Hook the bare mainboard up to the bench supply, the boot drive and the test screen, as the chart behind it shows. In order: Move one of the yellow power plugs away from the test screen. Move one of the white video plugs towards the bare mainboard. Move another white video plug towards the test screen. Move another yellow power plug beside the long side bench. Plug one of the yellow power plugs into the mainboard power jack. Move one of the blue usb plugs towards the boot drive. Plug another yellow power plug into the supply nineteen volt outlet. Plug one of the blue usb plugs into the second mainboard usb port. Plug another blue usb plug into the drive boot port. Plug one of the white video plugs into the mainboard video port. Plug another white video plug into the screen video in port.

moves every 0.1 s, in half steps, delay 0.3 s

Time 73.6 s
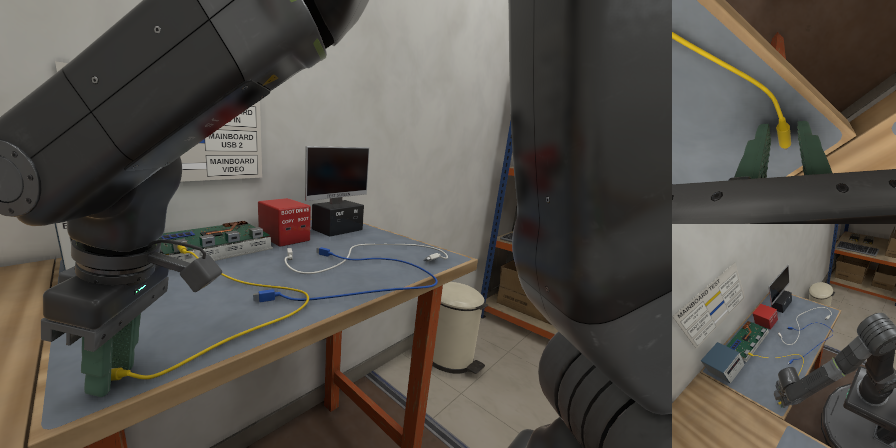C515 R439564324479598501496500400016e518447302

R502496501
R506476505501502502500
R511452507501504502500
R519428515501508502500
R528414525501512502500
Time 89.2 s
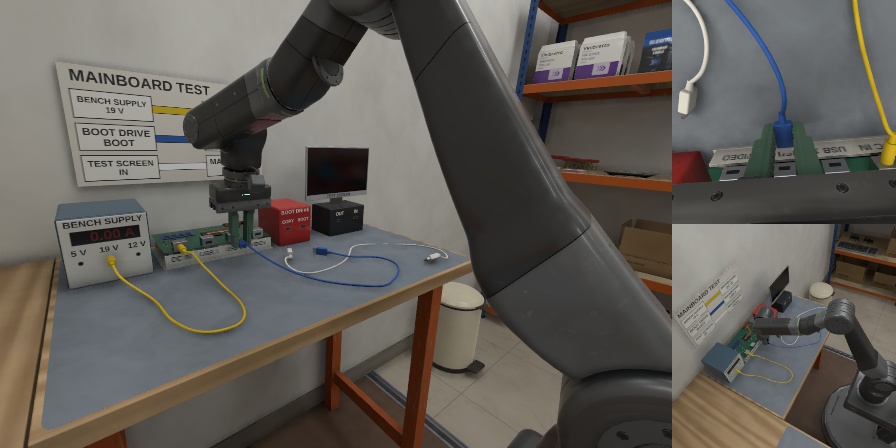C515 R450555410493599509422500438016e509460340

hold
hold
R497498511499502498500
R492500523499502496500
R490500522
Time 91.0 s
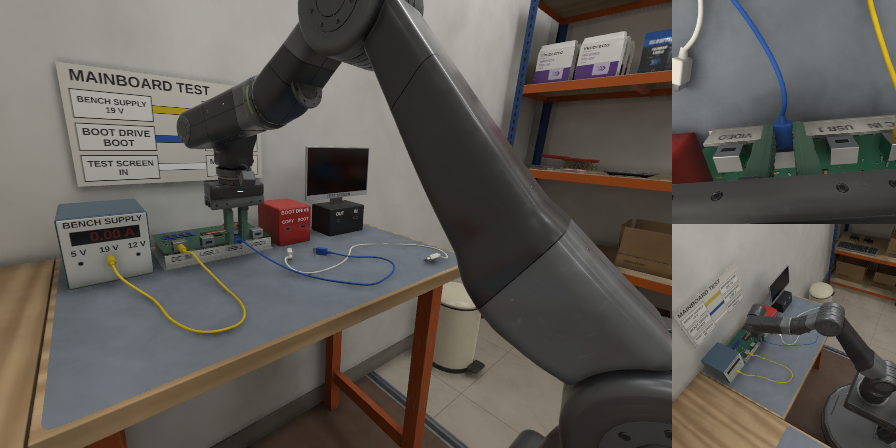C515 R446555416496600507421501439016e504466345

hold
hold
R503496497
R505496496
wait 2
R505496496500500500510
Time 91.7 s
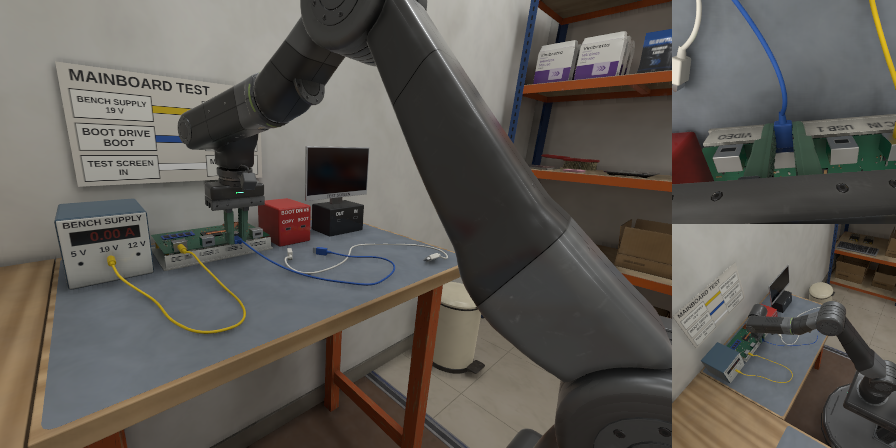C515 R445555416495600508421501438016e505465344

R505496496500500500503
R505488496
R503476497
R510466497501498496500
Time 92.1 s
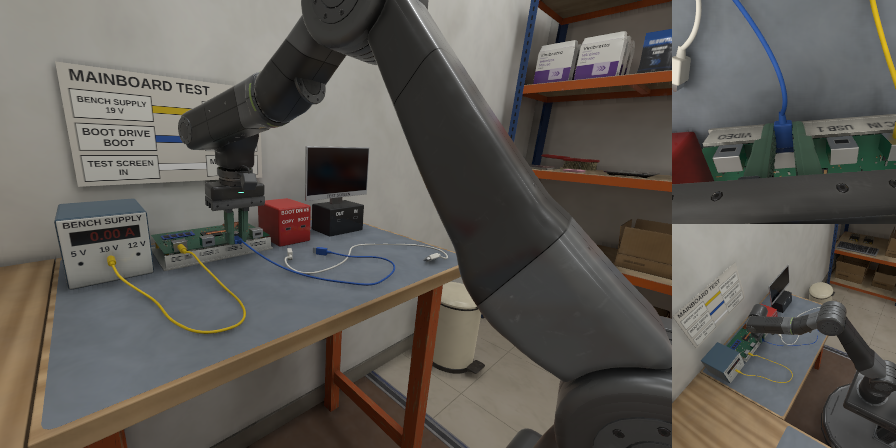C515 R446555416494599509421501438016e505465344

R527456492503494491500
R551456491508488485500
R580468496511484482500
R598482506513484479500
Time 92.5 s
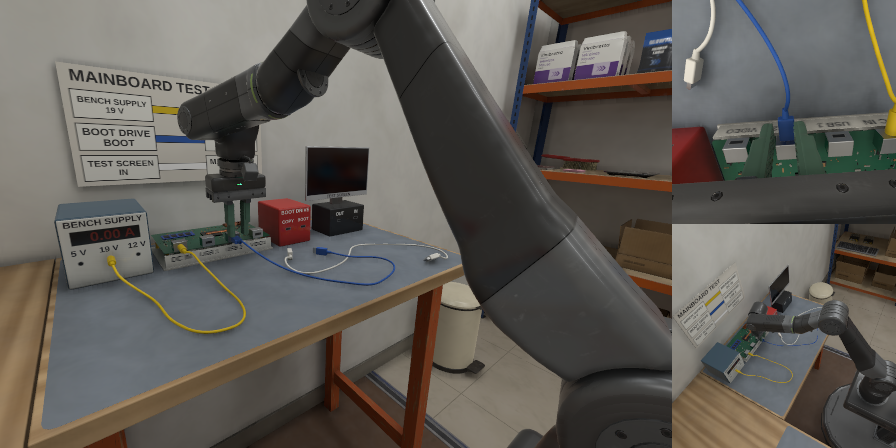C515 R449548415498600510423504437019e507462342

R603494515514484479500
R600506520516482478500
R599514524516482478500
R589522525517484480500
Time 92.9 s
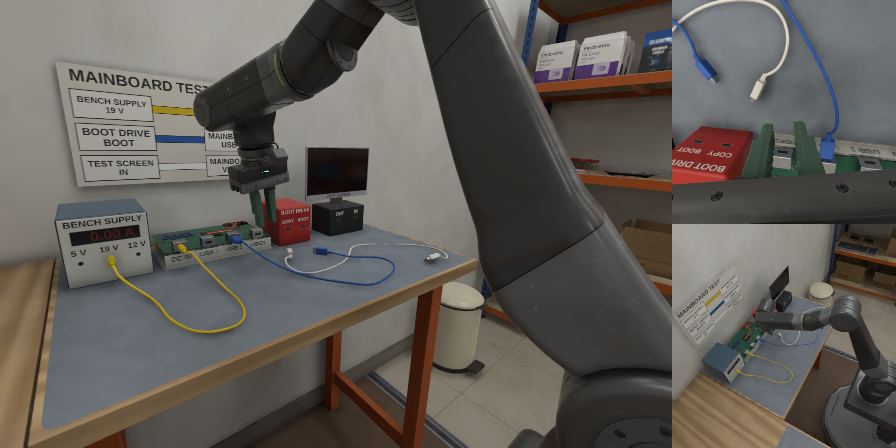C515 R465543415509598518431519430019e514456338

R576532523516486483500
R558538518514488485500
R540538513512490490500
R523534506508494493500
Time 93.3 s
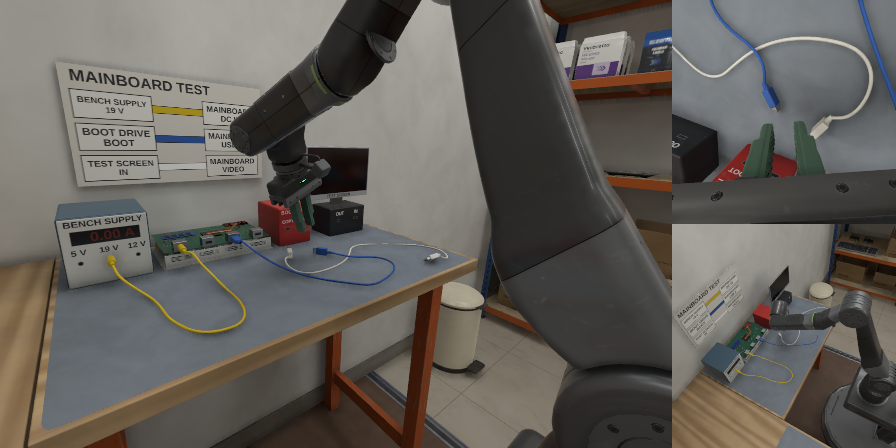C515 R487549421521592533447539425019e522452336

R511526501
R502516499
R502504499502500499500
hold
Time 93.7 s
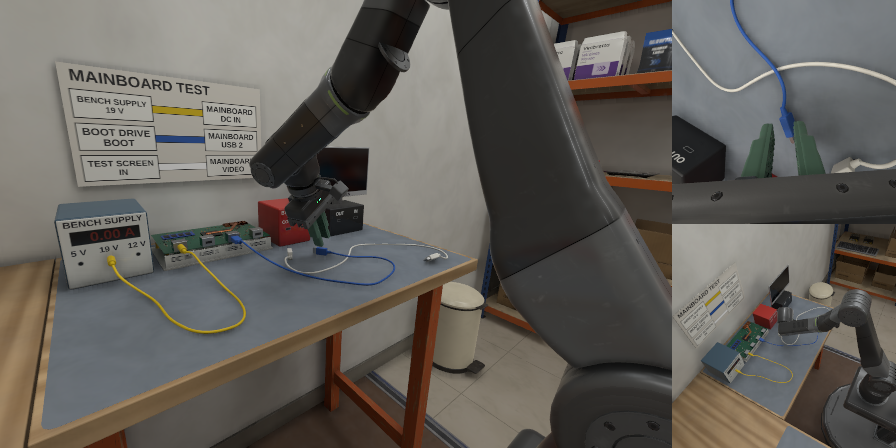C515 R493556423524589539453546425019e522453337

hold
R499500498
hold
hold
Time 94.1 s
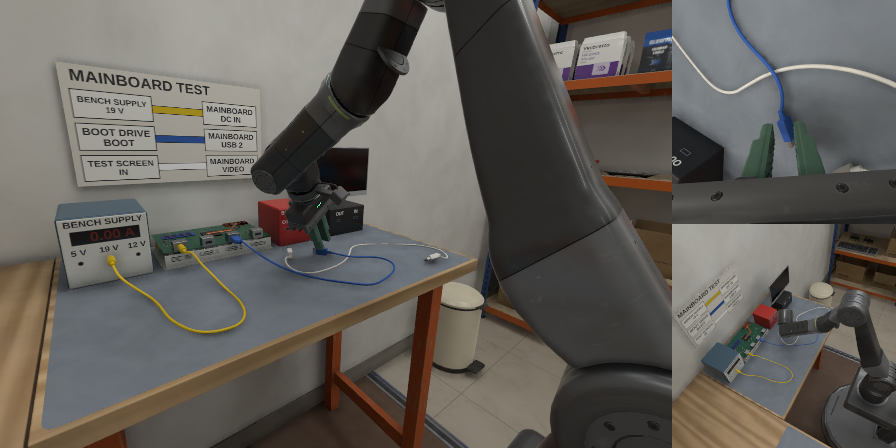C515 R493557423525588540453547425019e521453338

hold
hold
R500500500
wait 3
R500498500500494500500
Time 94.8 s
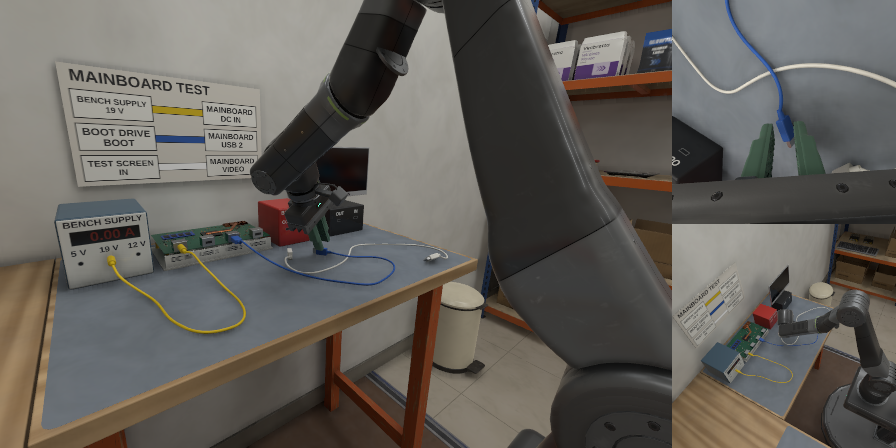C515 R493557423525588540453547425019e521453338

R501498502500486500500
R501500502500482500500
R500500500500482500500
R498500501500480500500
R499498502500480500500
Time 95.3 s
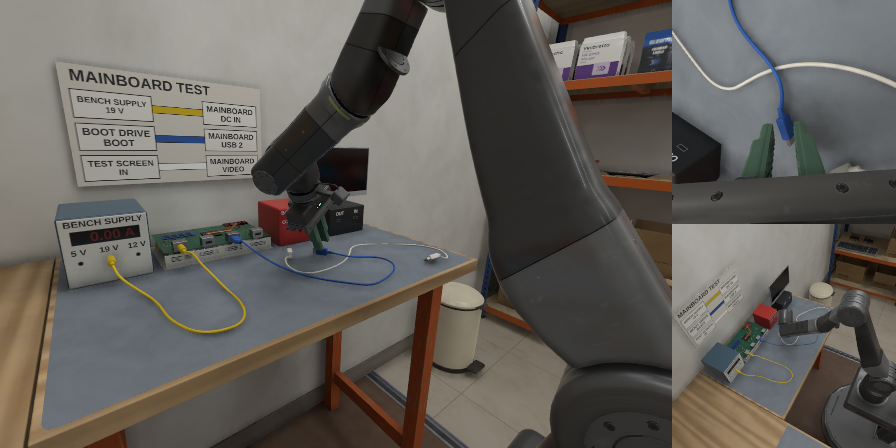C515 R493557424522588541458547422019e522453338

R501500502500482500500
R500502500500482500500
R500510500501488502500
R502520499501494502500
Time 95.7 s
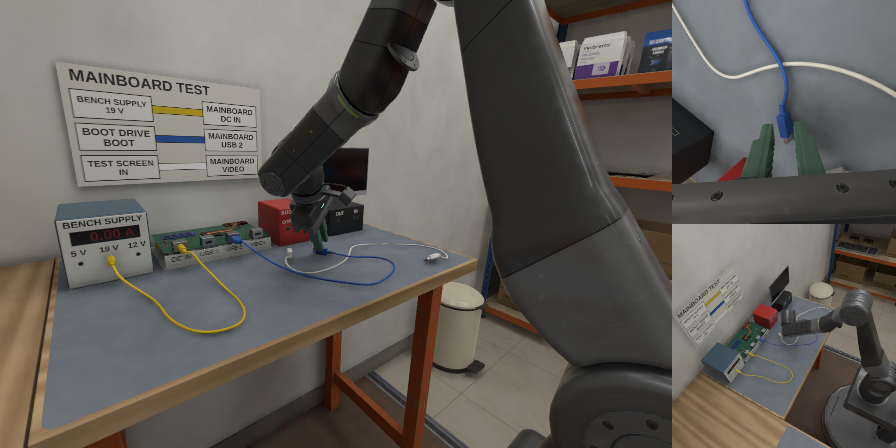C515 R492558424516588544470547417019e524452337

R502522499500496500500
R500514500
R502506506
R503504511
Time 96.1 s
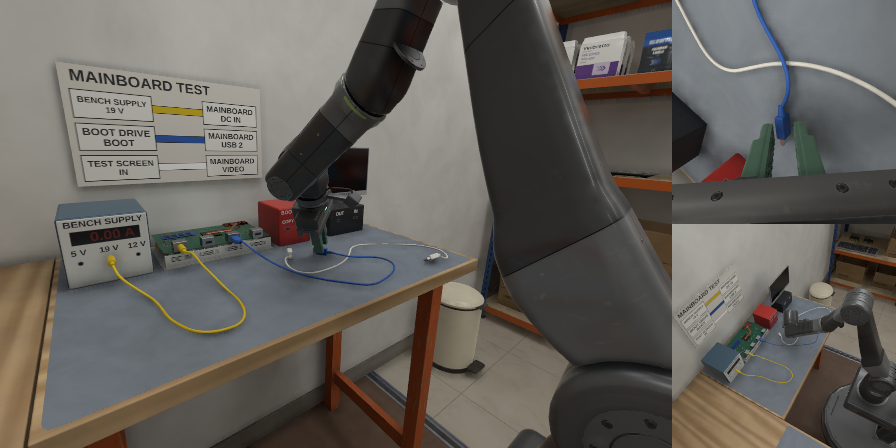C515 R492561424512588545477547415019e523452338

R505504515
R505504515496500501500
R505504509484502503500
R503504503471502507500
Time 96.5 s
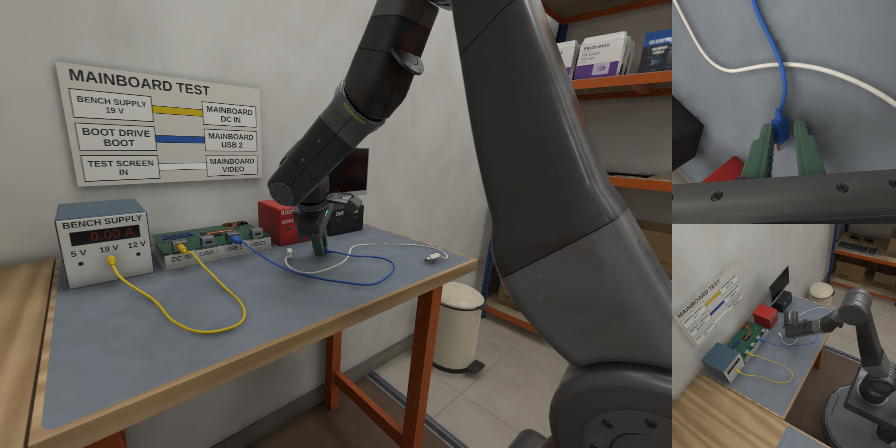C515 R492562426512588546477547415019e523453339

R502502501469498514500
R502502501470496518500
R500502500472496523500
R500502500475496527500
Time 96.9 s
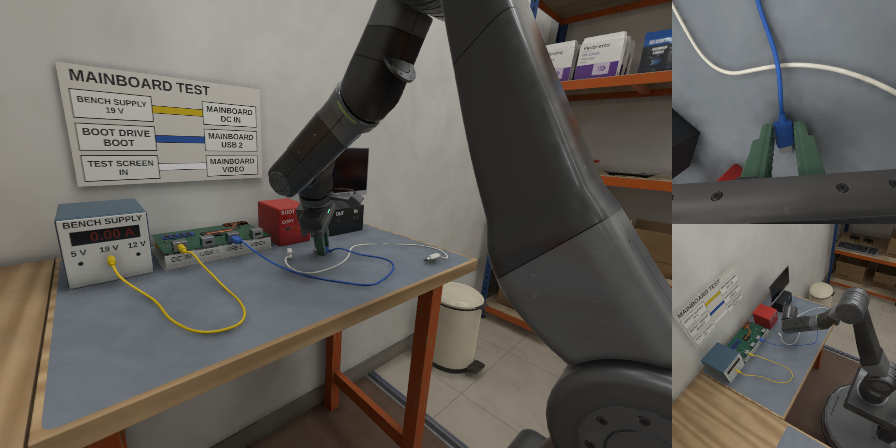C515 R493563428510593535475536410019e523454342

R502500499478498530500
R500498500482498529500
R500498500489500518500
hold
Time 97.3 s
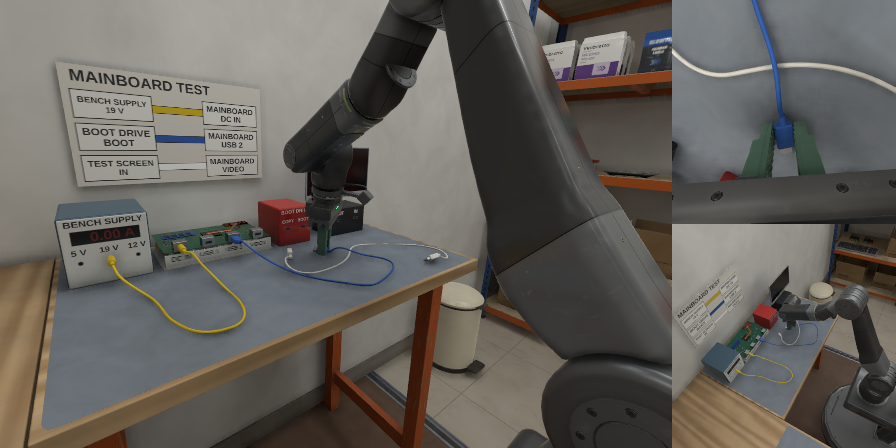C515 R493564429493599515474512404019e527456348

hold
R501498498500500500491
R501500498500500500491
R501500498500500500491
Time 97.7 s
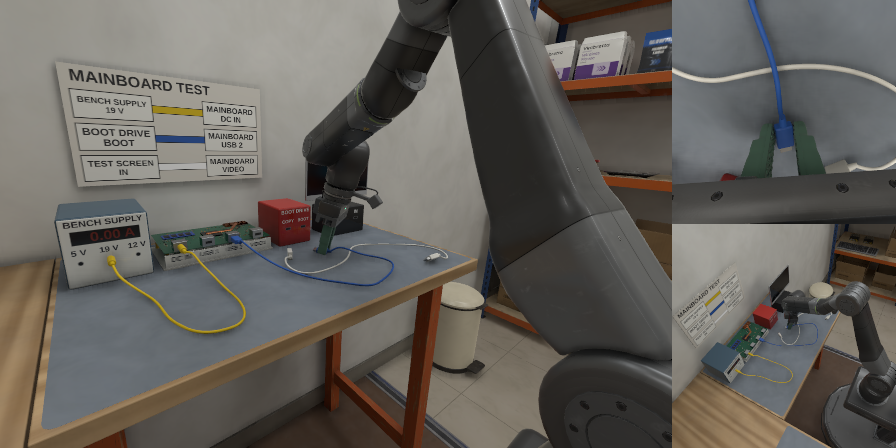C515 R493564429479598506474500403019e530456351

hold
R500498500500500500492
R500498500500500500492
R501496498500500500492
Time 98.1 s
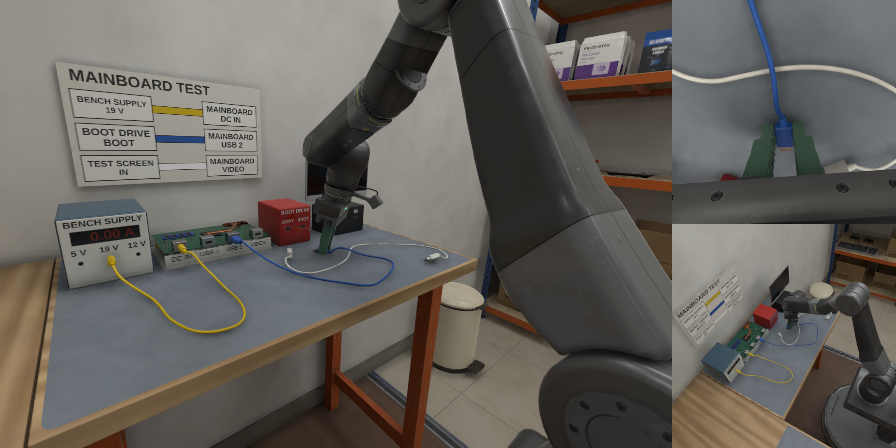C515 R493564429479598506474500403016e530456351

R501484498500504500500
R501472498500512500500
R501462498500522500500
R501458498500530500500
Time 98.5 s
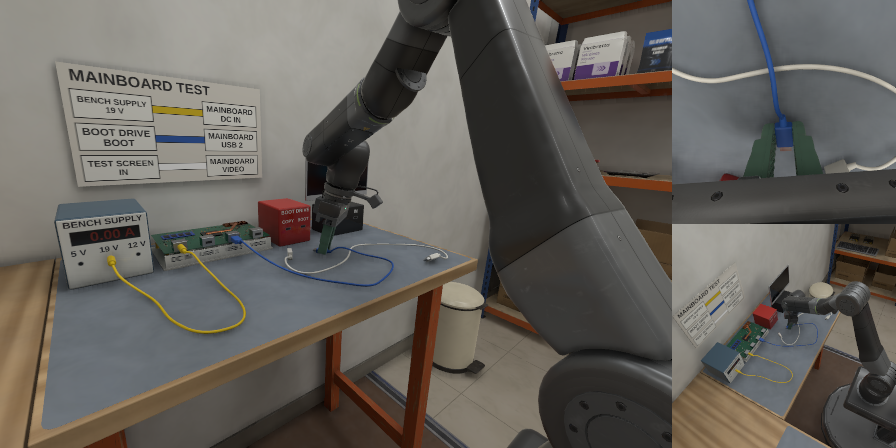C515 R493563429479598505474500404016e530456351

R501458498501534502500
R499460498501536502500
R490480509500536500500
R479500521500534500500
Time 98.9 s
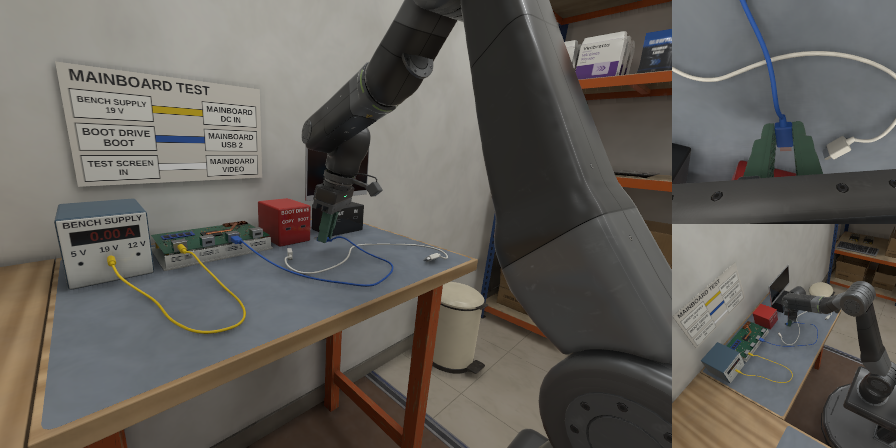C515 R493555428480598509456500410016e532453347

R477510526502532499500
R480508523502530499500
R483506520500524500500
R485504519501518502500
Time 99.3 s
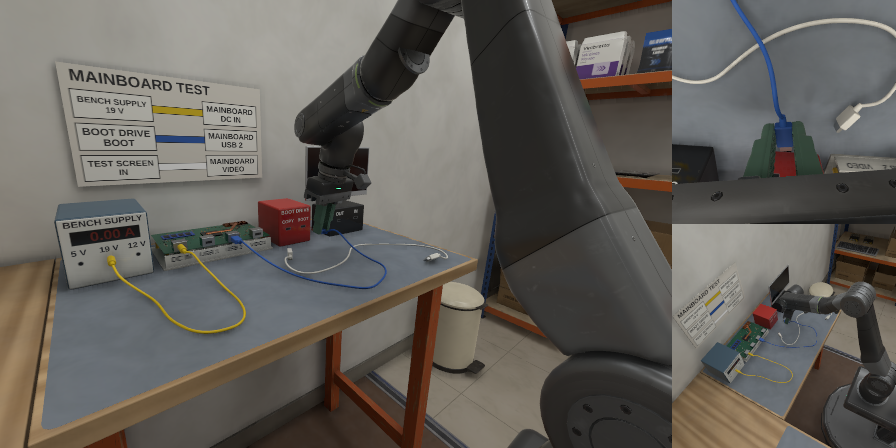C515 R490553432484597515432500427016e530454346

R486500517501510502500
R488498514
hold
R498500501
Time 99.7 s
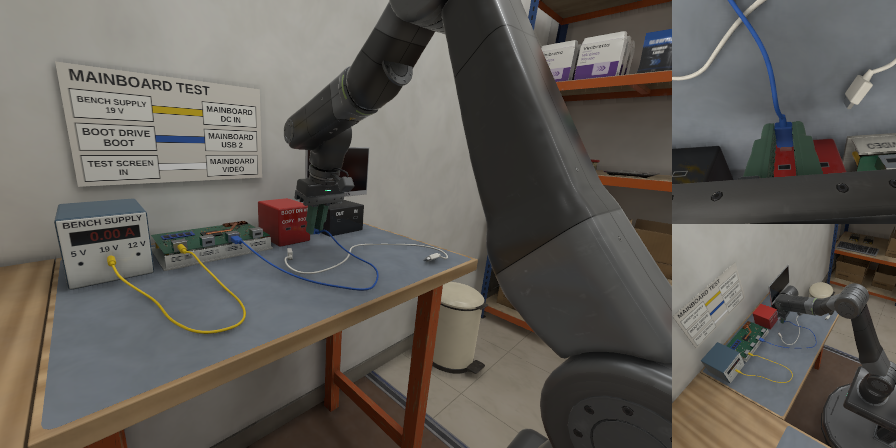C515 R486554437485597517422499437016e527456349

R500498500502502499500
hold
R501498498500500500500
hold
